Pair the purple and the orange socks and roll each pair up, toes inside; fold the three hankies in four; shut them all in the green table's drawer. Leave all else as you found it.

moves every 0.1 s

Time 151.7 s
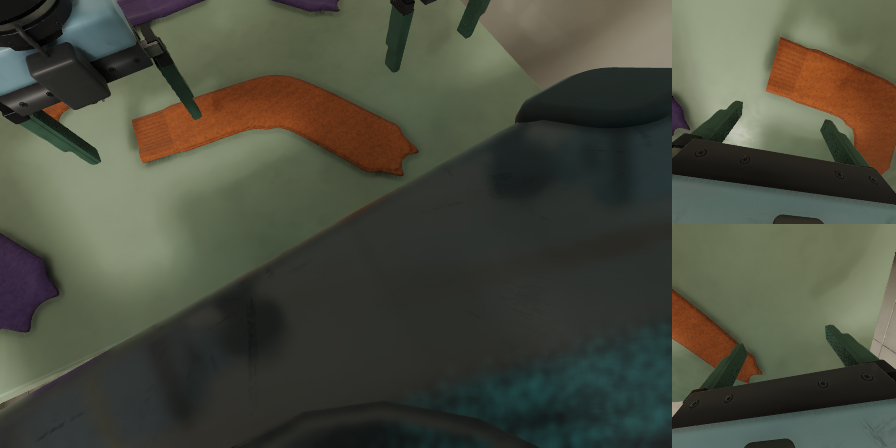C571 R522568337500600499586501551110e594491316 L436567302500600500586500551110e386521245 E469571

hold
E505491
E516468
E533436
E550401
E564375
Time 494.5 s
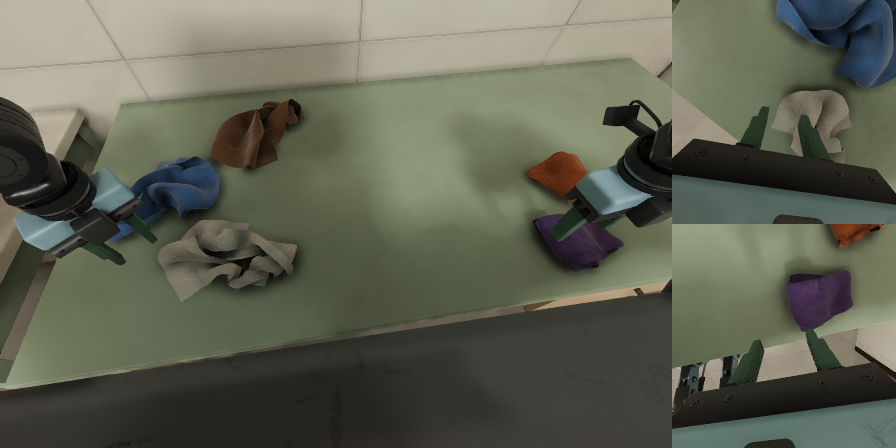C558 R585591305513599503597486521060e636537253 L412599300500600500566500575039e357548247 E492558

L508510494500484500500e501501502
L508510494500484500500
L508509494500483499500
L508510494500483499500
L508510494500484500497
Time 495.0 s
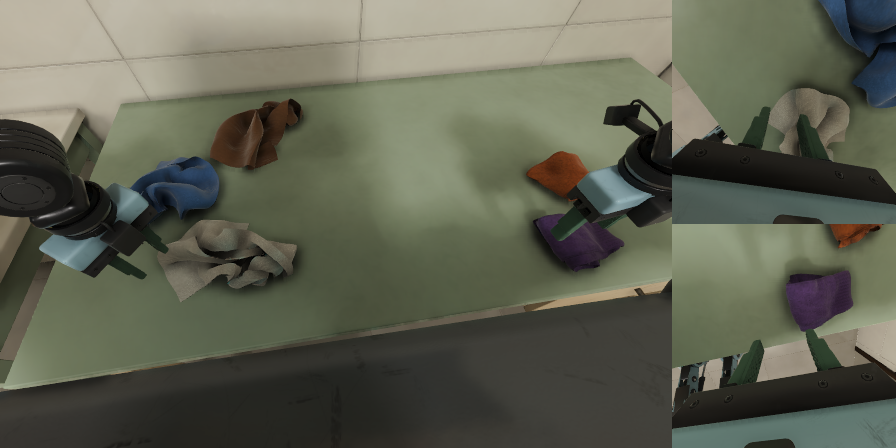C558 R585591305513599503597486521060e636537253 L416604297500600500543500590039e357549248 E492558

L508510495500484500497
L508510494499484500500
L508510494500484500500
L508510494500483500500
L508509494500483500500
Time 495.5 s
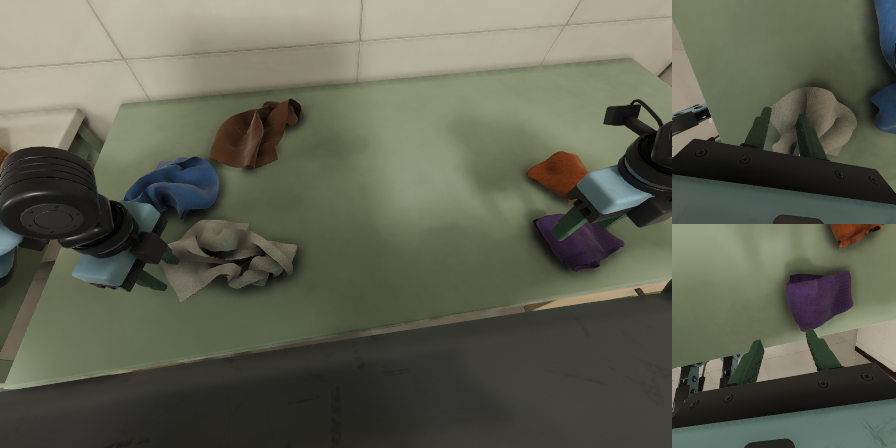C558 R585591305513599503597486521060e636537253 L420609294500600500514500599036e358553249 E492558

L507509495500485500500
L504506497500491500500
hold
hold
L502505500500500499500
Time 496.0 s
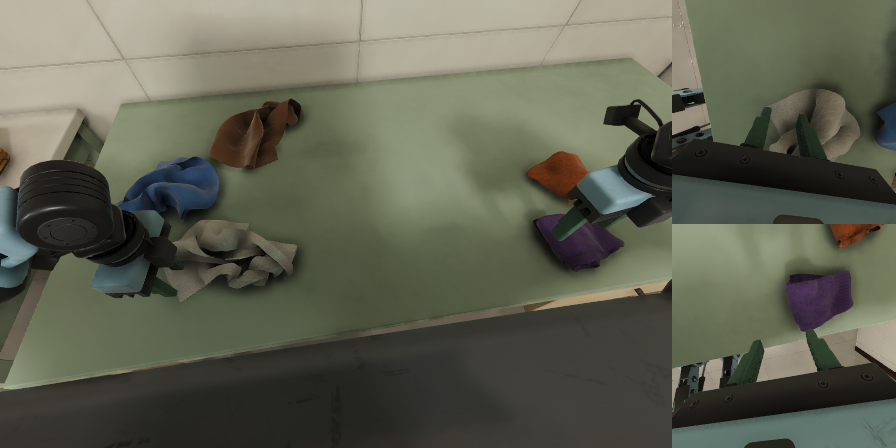C558 R585591305513599503597486521060e636537253 L423612293500600500496500600036e359555250 E492558

L503511500
L503514500
L503512501e503502503
L502507501
hold
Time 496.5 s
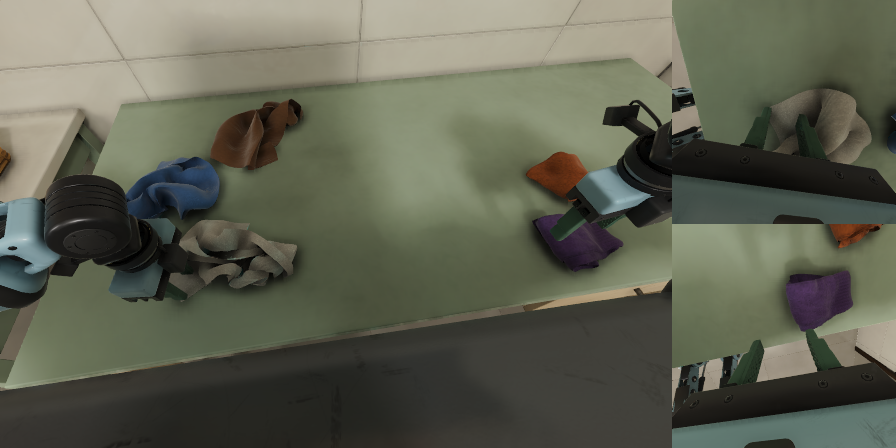C558 R585591305513599503597486521060e636537253 L424618293500600500496500600036e360557251 E492558

L500501500
hold
hold
L500501500
L500502500
L500503500
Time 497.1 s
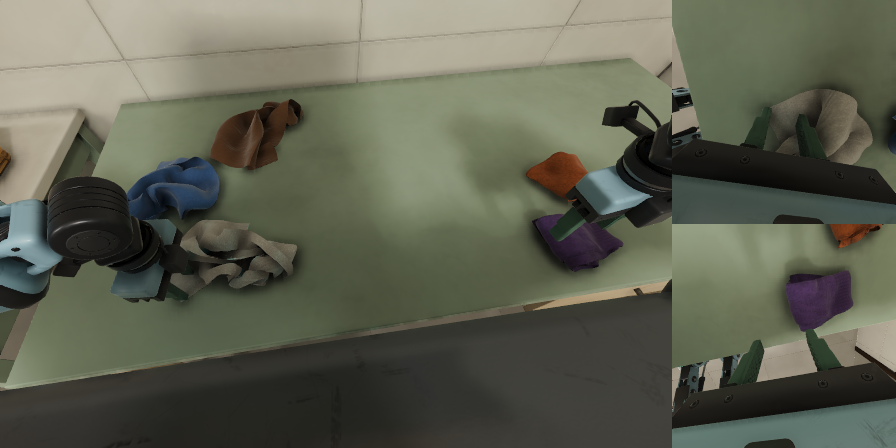C558 R585592305513599503597486521060e636537253 L424619293500600500496500600036e360557251 E492558

hold
L500502500
L500503500500500500497
hold
L500504500500500500497
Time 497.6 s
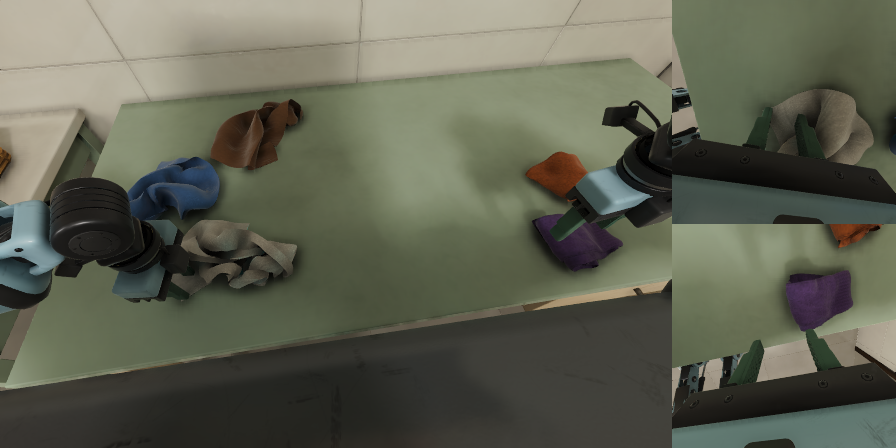C558 R585592305513599503597486521060e636537254 L424619293500600500496500600031e360558251 E492558

L500503500
L500503500500500500495
L500502500
L500502500500500500496
hold
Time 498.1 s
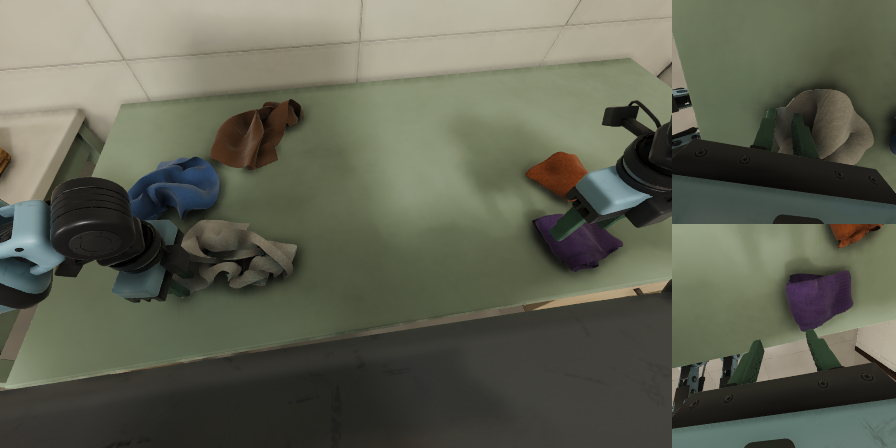C558 R585592305513599503597486521060e636537254 L424619293500600500496500600022e360558251 E492558

hold
hold
L500503500
hold
hold
L500502500
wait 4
L500503500
hold
hold
L500502500
hold
hold
hold
L500503500
hold
hold
L500502500
hold
hold
hold
L500503500
hold
hold
L500502500
hold
hold
hold
L500503500
hold
hold
L500502500
hold
hold
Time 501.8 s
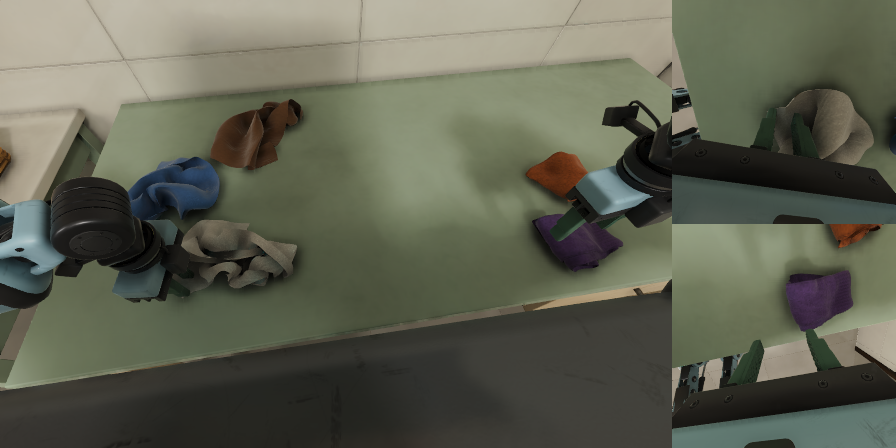C558 R585592305513599503597486521060e636537254 L424619293500600500496500600022e360558251 E492558

hold
L500503500
hold
hold
L500502500
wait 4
L500503500
hold
L500502500500500500495
hold
hold
hold
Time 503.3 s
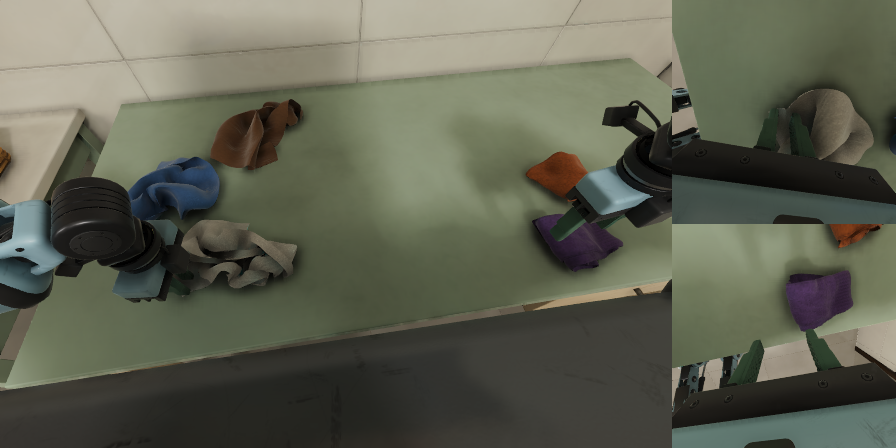C558 R585592305513599503597486521060e636537254 L424619293500600500496500600017e360558251 E492558

L500503500500500499495
hold
L499502499500500500494
L499502500500500500494
L500503500500500500495
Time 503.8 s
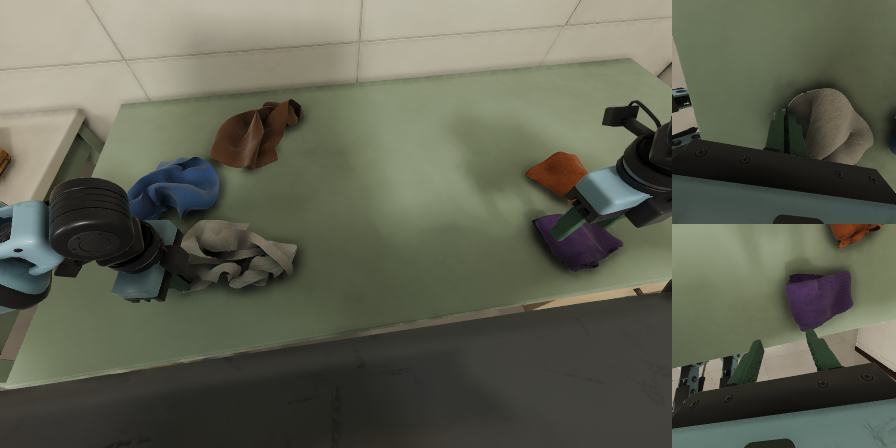C558 R585592305513599503597486521060e636537254 L424619293501600500496500600002e360558251 E492558

hold
L500502499
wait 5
R499499501 L501495500
R497498502 L502487500
R496496502 L503481501
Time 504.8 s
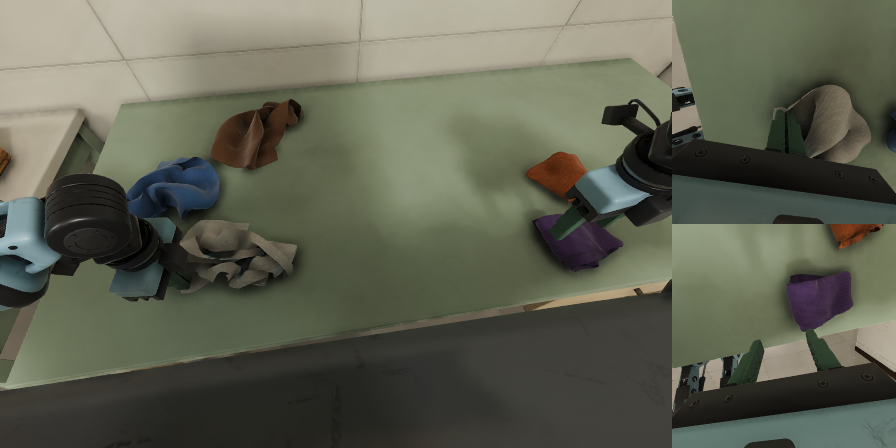C558 R585591305513599503597486521060e636536254 L425618293501600500496500600001e360557251 E492558

R496496502 L504480501
R495496503 L505480501
R493496503499501500500 L505481501
R492495503498507502500 L505480502500500497500
R491495503496513503500 L506481502499500495500
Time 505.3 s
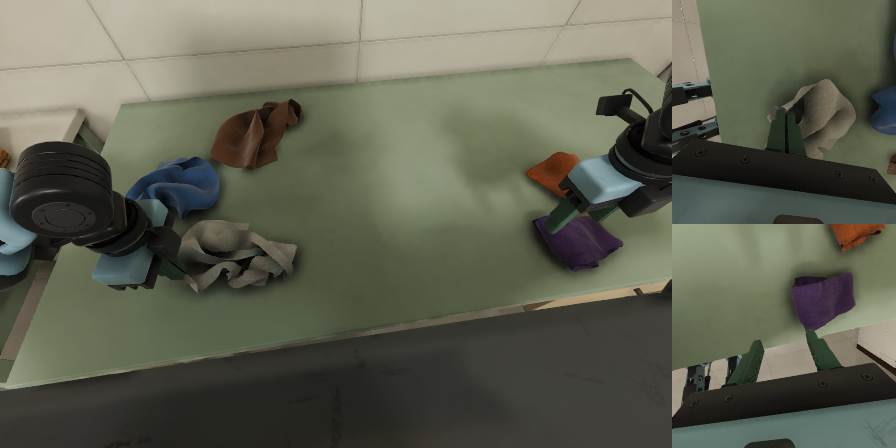C558 R582589307512599501598488517060e635535258 L427606294502600500496500600001e361554253 E492558

R488495503495515504500 L506481502500500494500
R486494504495516504500 L507481503500501494500
R485494504495516504500e492490515 L507481503500501493500e500496500
R484494504495516504500 L508481504500501493500e498492500
R482493505495516504500 L507480504500500494500
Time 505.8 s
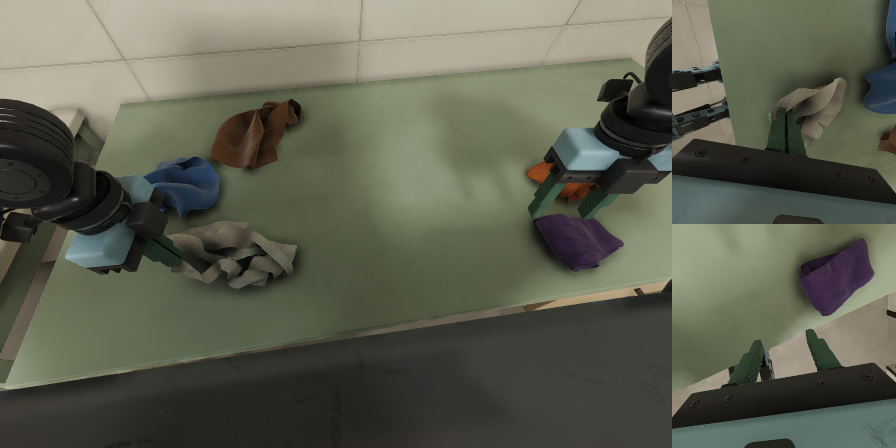C558 R574585309504599489599495489060e631530266 L431595295514599500497501600001e360550253 E492558

R480493505495516504500 L508480504500500494500
R479493506495516504500 L508480505500501493500
R479493506495515504500 L508480505500501493500
R479493506495515504500 L509480505500501494500
R478494505495516504500 L509479505500500494500
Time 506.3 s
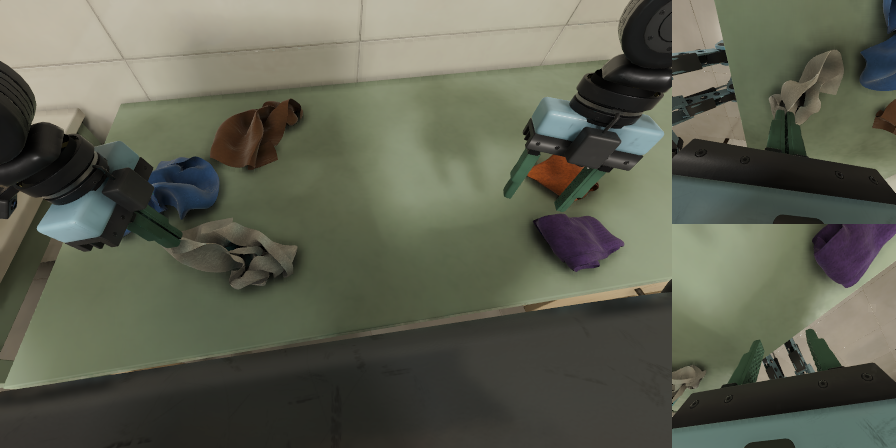C558 R563581312492598480592499460060e626527274 L435584298525597500498501600001e360547254 E492558

R479495505494516504500 L509479505500500493500
R478495505495516504500e492494510 L509478505500501493500
R478495505495516504500e492493509 L510478505500501494500
R479496505495515505500 L510477506501500494500
R480497504495513507500 L510477506501499494500
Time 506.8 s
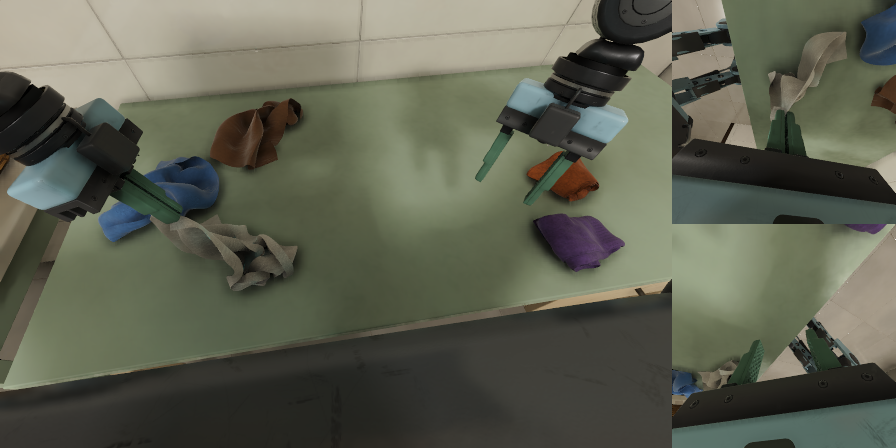C558 R553579315480595475578500437060e622524279 L440574300535594499499501600001e362544257 E492558

R479497503495511508500 L511475506500499494500
R479497503495510509500 L511476506500498494500
R479497504495510510500 L511476507501498494500e503491505
R479498503495510510500 L512475506501498494500
R479497503495510509500 L512474507500498494500
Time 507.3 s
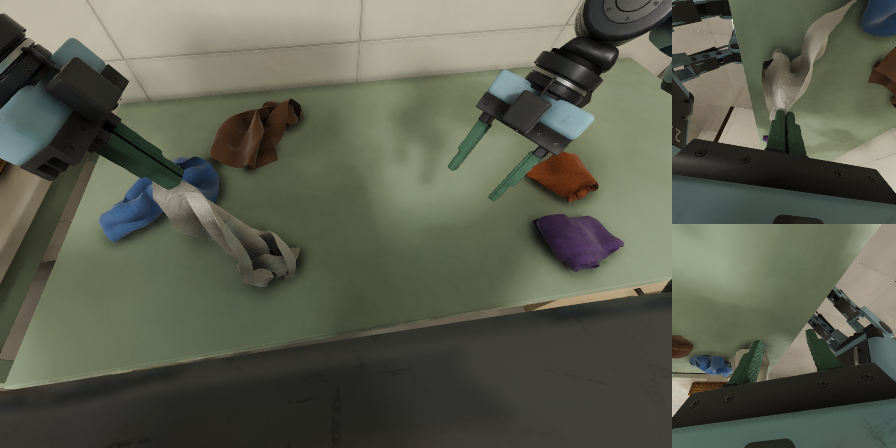C558 R540577317458586472561504421060e621526281 L446559304547588502496500600001e364540261 E492558

R478497503495510509500 L513474507500498494500
R478496504496510510500 L513473508501498494500
R478497503496509510500 L514473508501498494500
R478497503495509510500 L514472508500498493500
R478497503495510509500 L515472508500498494500
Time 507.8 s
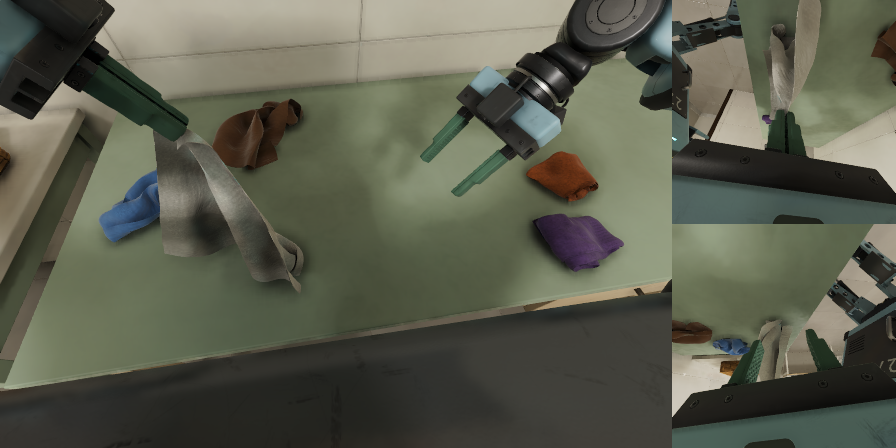C558 R528575319439575474545506411060e620529283 L454545308556583504492500600001e368537266 E492558

R478497504495510509500 L515471508501497494500
R478497503495510510500 L516471508501498494500
R478497503495510510500e499503502 L515471509500498494500
R478497503495510510500 L515470509500498494500
R478497503495510510500 L516470509501498494500
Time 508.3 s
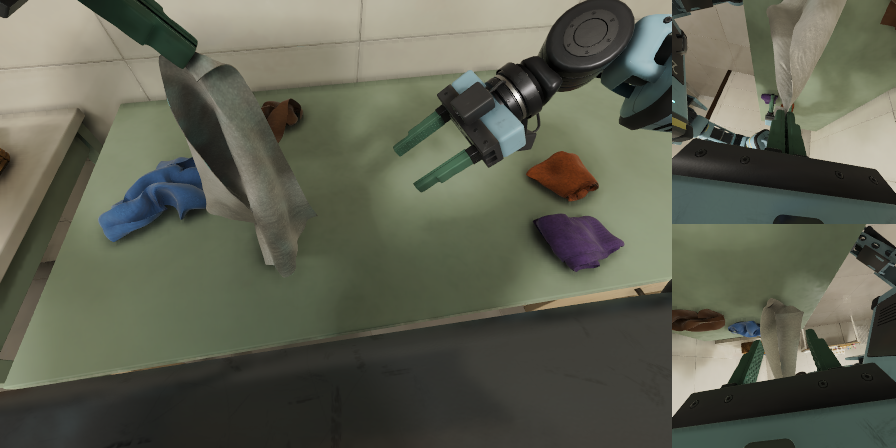C558 R518574321424562480529504404060e619532284 L461530312564577507488501599001e375531272 E492558

R477497502495510509500 L517470509501498494500e513484509
R479498502495509509500 L516471509501498494500
R487499501497506506500 L509481505501498496500
L503494502
hold
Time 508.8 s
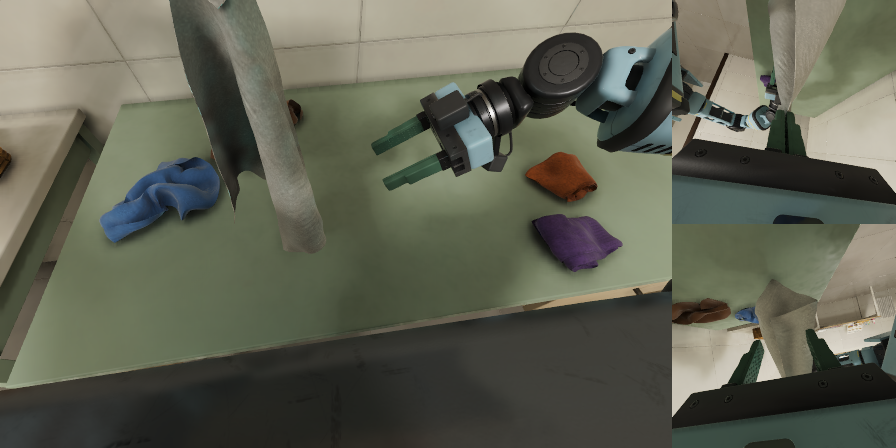C558 R508574322414550487514499401060e618535286 L468518316570571510485500599001e379526276 E492558

hold
hold
hold
hold
hold
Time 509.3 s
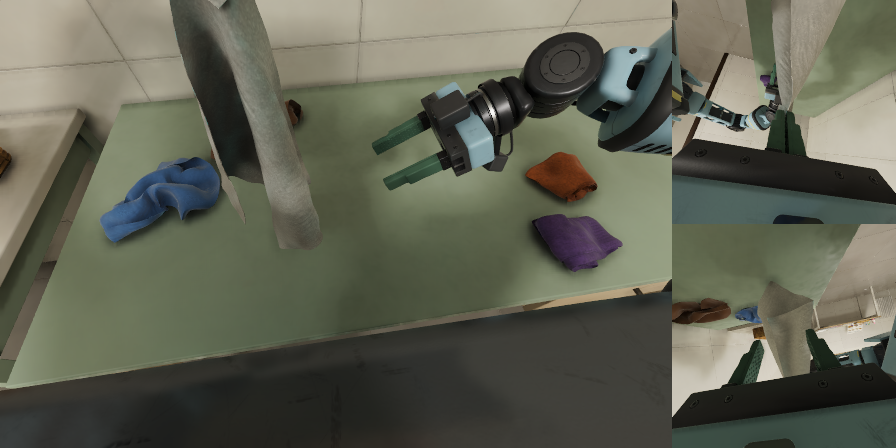C558 R509574322414550488514499401060e618535286 L468518316570571510485500599001e379526276 E492558

hold
hold
hold
hold
hold
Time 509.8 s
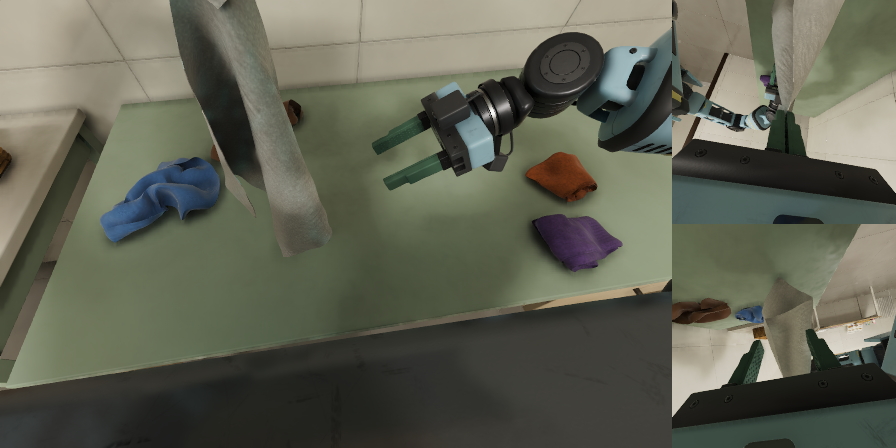C558 R509574322414550488514499401060e618535286 L468518316570571510485500599001e379526276 E492558

hold
hold
hold
hold
hold
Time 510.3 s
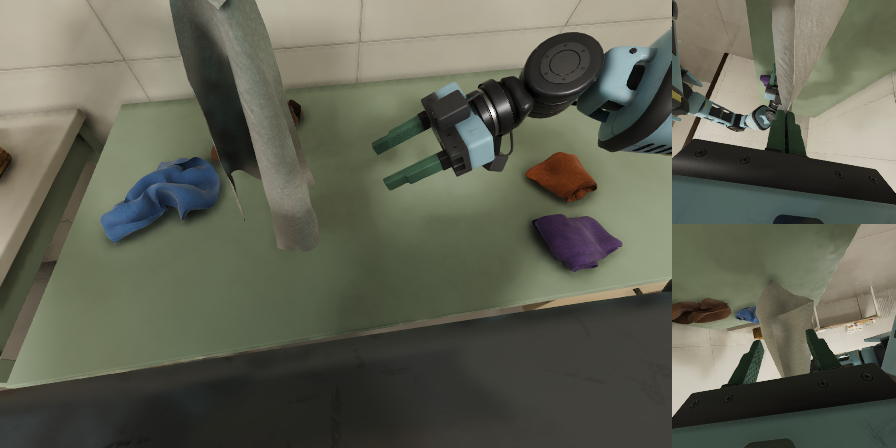C558 R509574322414550488514499401060e618535286 L468518316570571510485500599001e379526276 E492558

hold
hold
hold
hold
hold
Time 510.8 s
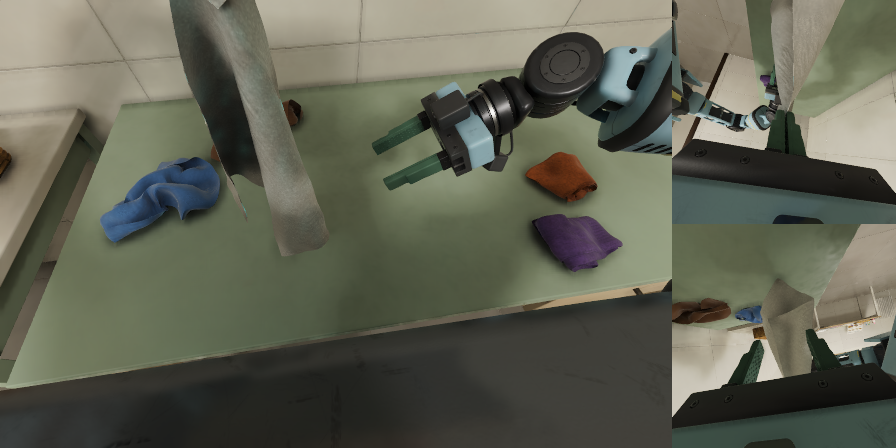C558 R509574322414550488514499401060e618535286 L468518316570571510485500599001e379526276 E492558

hold
hold
hold
hold
hold
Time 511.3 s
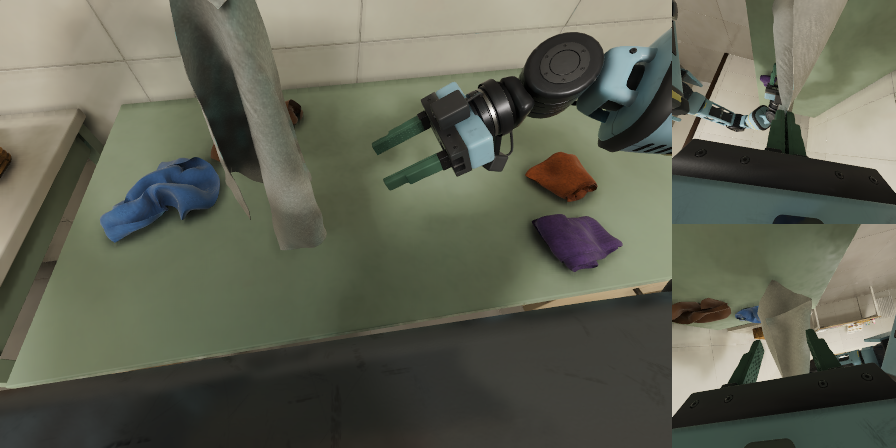C558 R509574322414550488514499401060e618535286 L468518316570571510485500599001e379526276 E492558

hold
hold
hold
hold
hold
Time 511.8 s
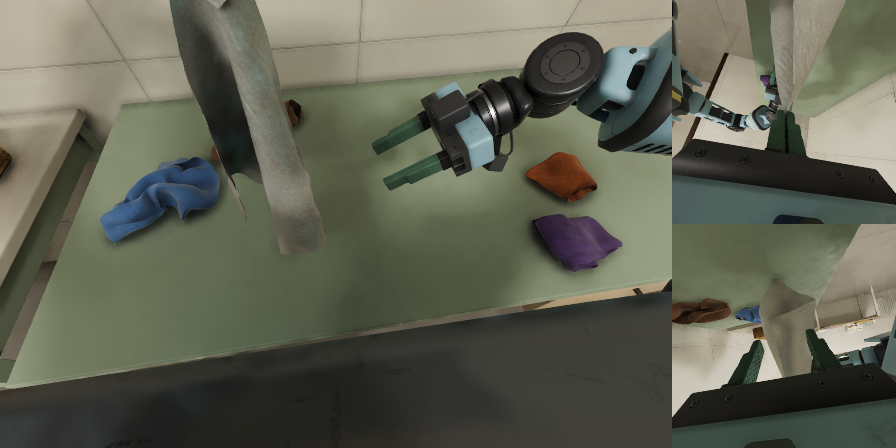C558 R509574322414550488514499401060e618535286 L468518316570571510485500599001e379526276 E492558

hold
hold
hold
hold
hold
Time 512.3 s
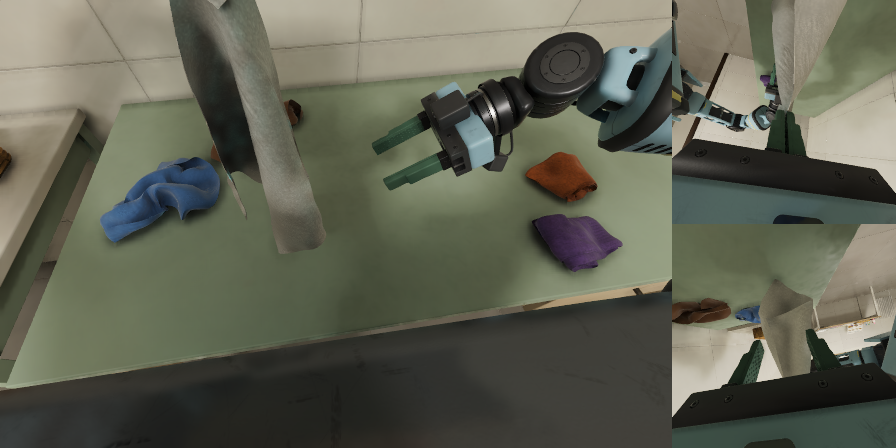C558 R509574322414550488514499401060e618535286 L468518316570571510485500599001e379526276 E492558

hold
hold
hold
hold
hold
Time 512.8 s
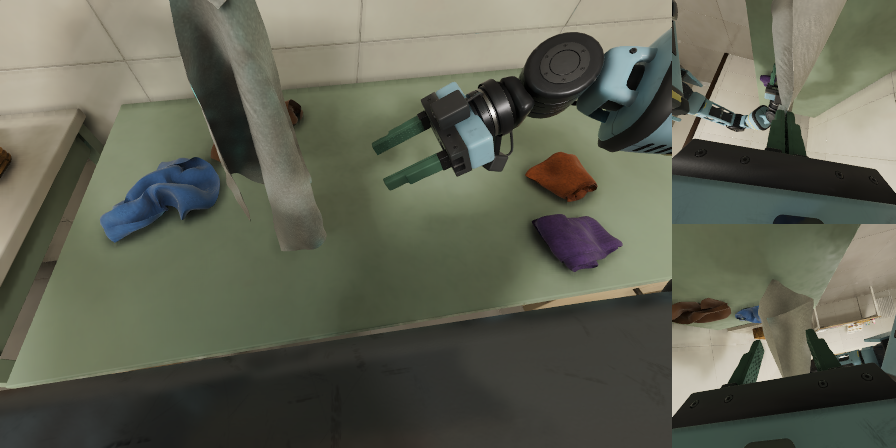C558 R509574322414550488514499401060e618535286 L468518316570571510485500599001e379526276 E492558

hold
hold
hold
hold
hold
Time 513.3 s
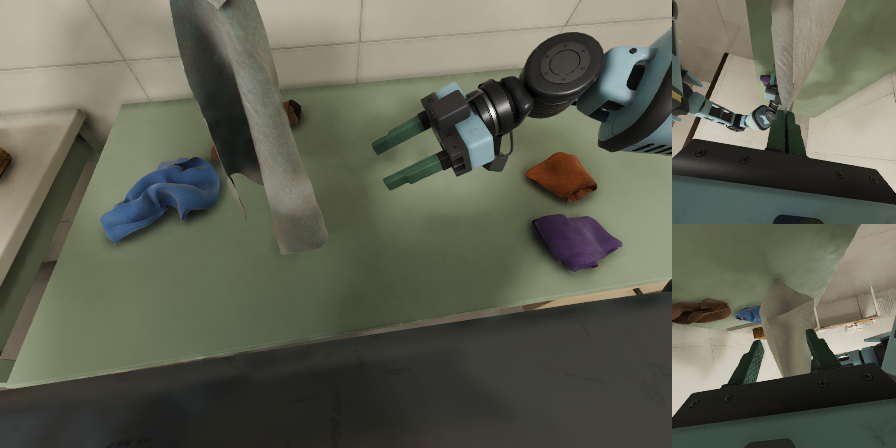C558 R509574322414550488514499401060e618535286 L468518316570571510485500599001e379526276 E492558

hold
hold
hold
hold
hold
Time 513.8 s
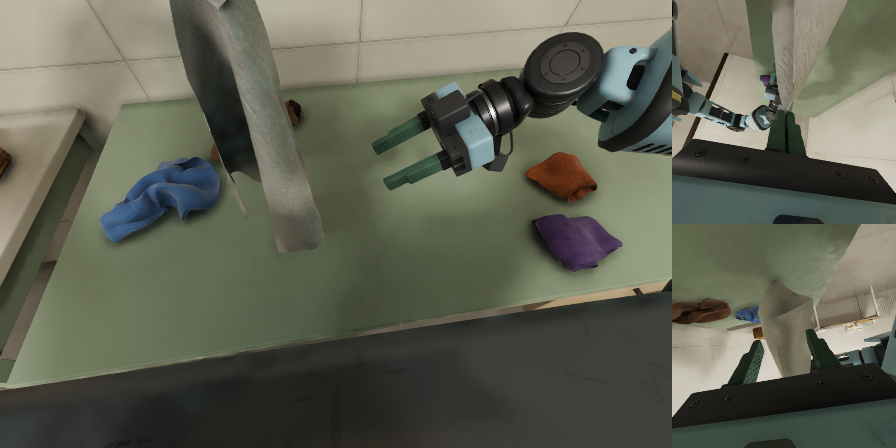C558 R509574322414550488514499401060e618535286 L468518316570571510485500599001e379526276 E492558

hold
hold
L500500500503504502500
L500500501506509503500
L500499501507510504500
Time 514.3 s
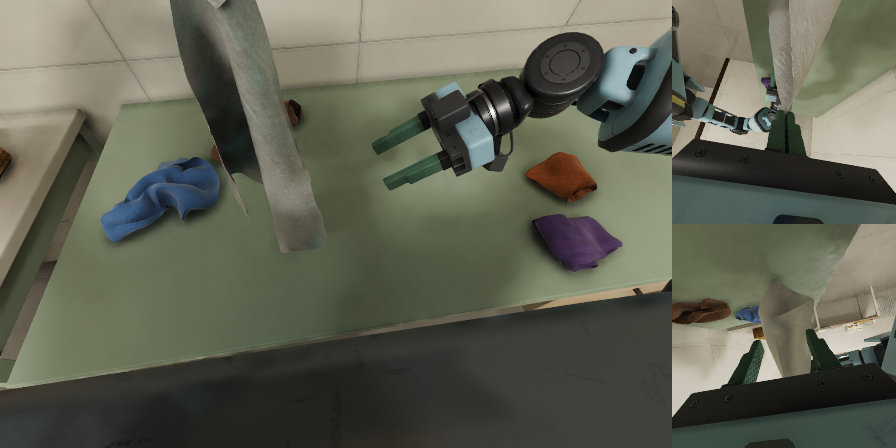C558 R509574322414550488514499401060e618535286 L468518317569572509492496600001e380526277 E492558

L500499501507510504500
L500499500507510504500
L500499500507510504500
L500499500508510504500
L500499501508511504500
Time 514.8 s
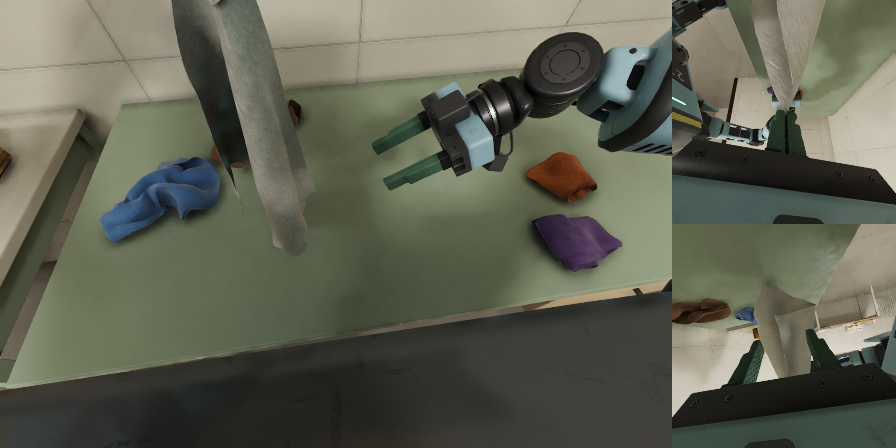C558 R509574322414550488514499401060e618535286 L468518317565576506511483598001e384525279 E492558

L500500501507510504500
L500500501507510504500
L500499501508510504500
L499499501508510504500
L499500501507510504500
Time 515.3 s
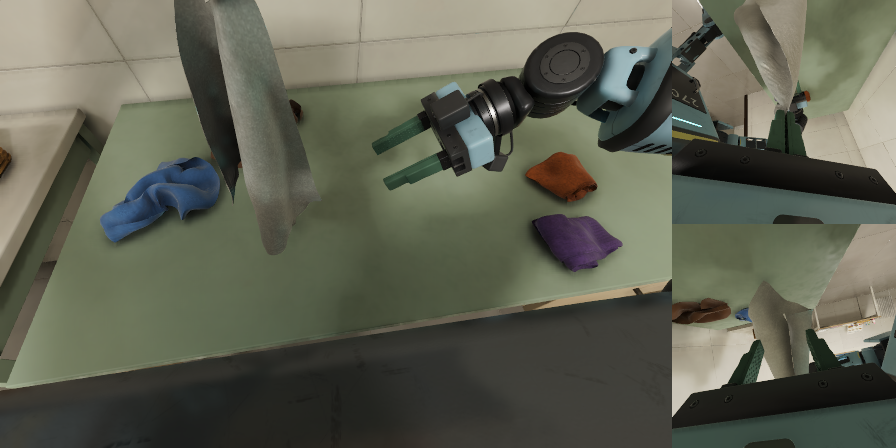C558 R509574322414550488514499401060e618535286 L468517317561579505529472592001e387523281 E492558

L500500501507511504500
L500499501508511504500
L500499501508510504500
L499499501507510504500
L500499501507510504500
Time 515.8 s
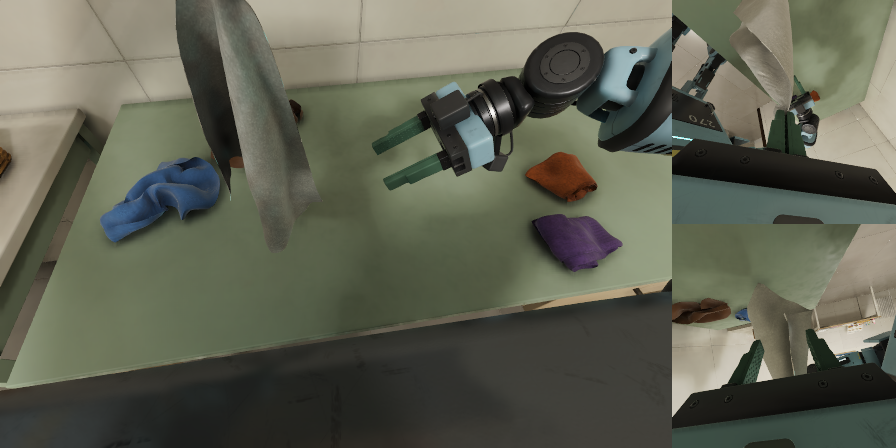C558 R509574322414550488514499401060e618535286 L467517318555583505550463578001e390522282 E492558

L500499501507510504500
L500499501507510503500
L499499501508510503500
L499500502507509504500
L500500501504506503500
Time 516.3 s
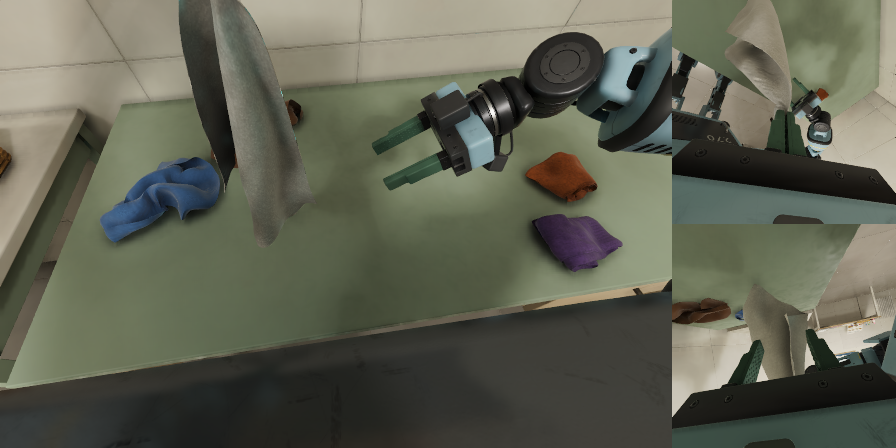C558 R509574322414550488514499401060e618535286 L467517318551586506564457564001e392520283 E492558

hold
hold
hold
hold
hold
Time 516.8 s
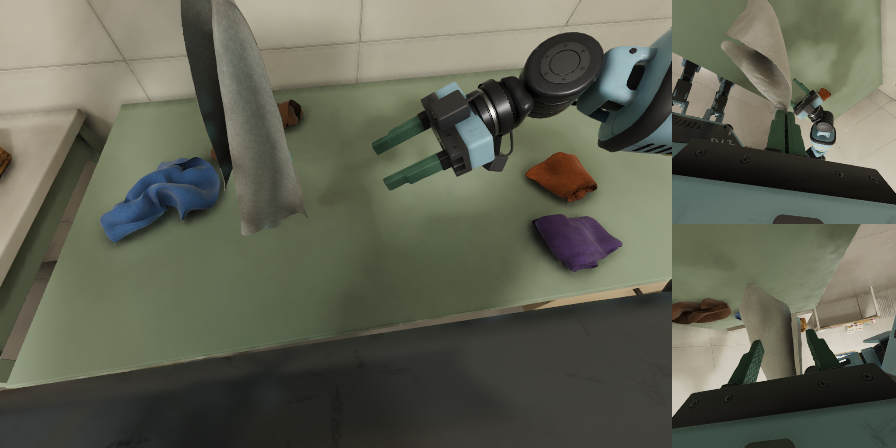C558 R509574322414550488514499401060e618535286 L467517319549587506567457560001e392520283 E492558

hold
hold
hold
hold
hold
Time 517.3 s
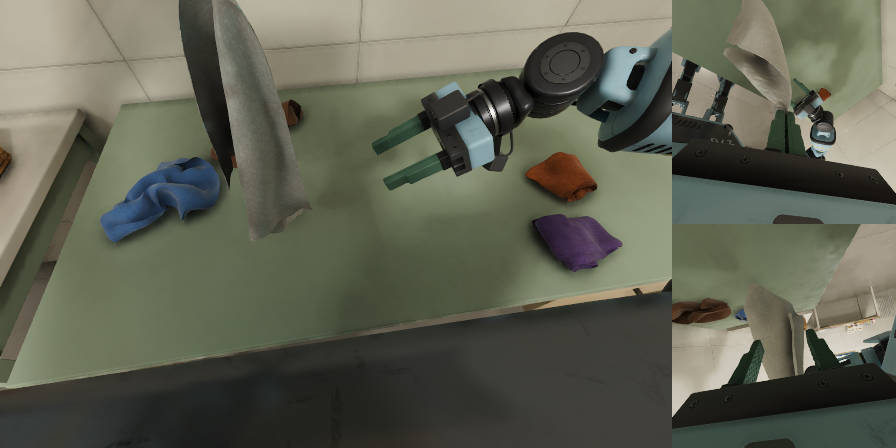C558 R509574322414550488514499401060e618535286 L467517319549587506567457560001e392520283 E492558

hold
hold
hold
hold
hold
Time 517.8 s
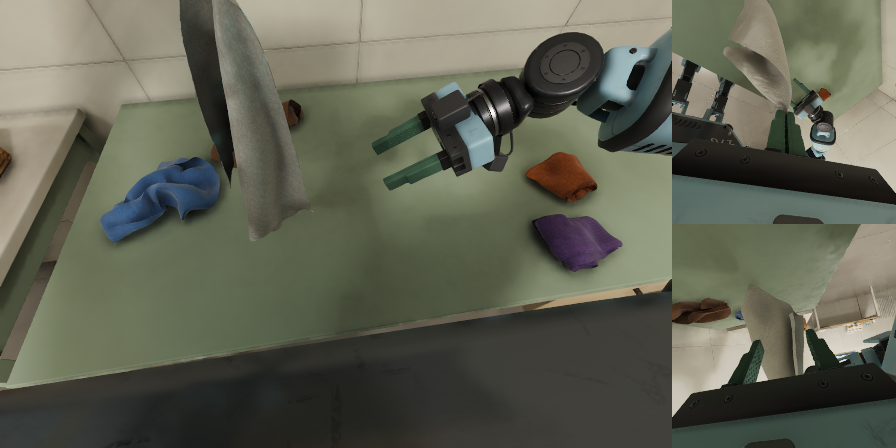C558 R509574322414550488514499401060e618535286 L467517319549587506567457560001e392520283 E492558

hold
hold
hold
hold
hold
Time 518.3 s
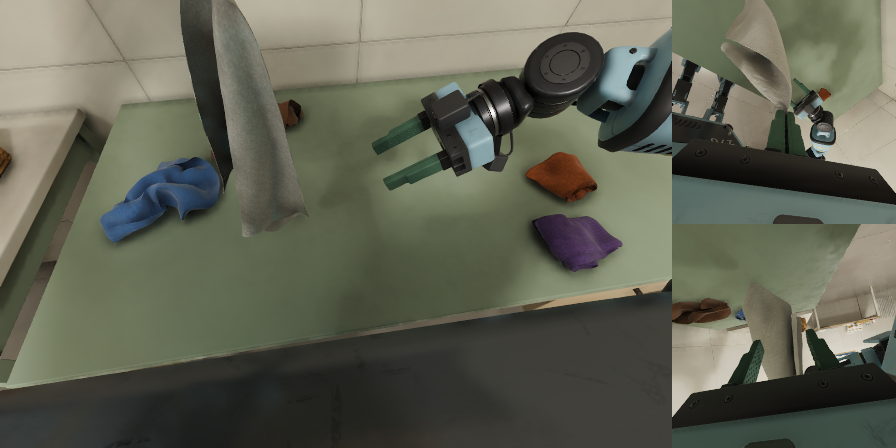C558 R509574322414550488514499401060e618535286 L467517319549587506567457560001e392520283 E492558

hold
hold
hold
hold
hold
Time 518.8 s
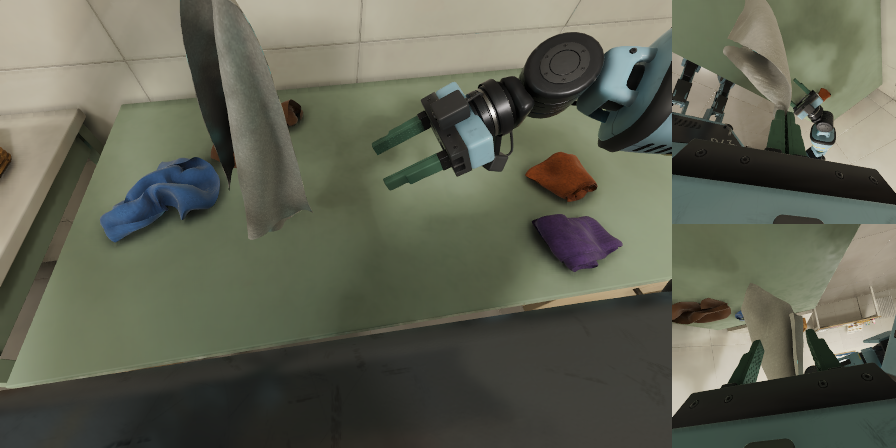C558 R509574322414550488514499401060e618535286 L467517319549587506567457560001e392520283 E492558

hold
hold
hold
hold
hold
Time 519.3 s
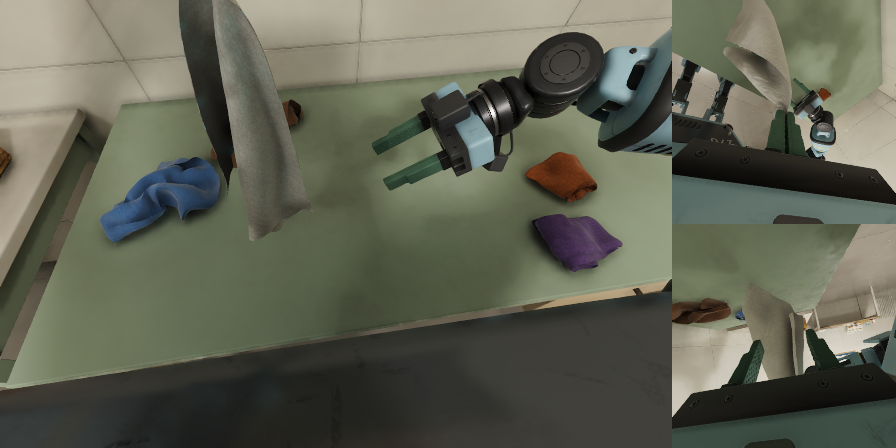C558 R509574322414550488514499401060e618535286 L467517319549587506567457560001e392520283 E492558

hold
hold
hold
hold
hold
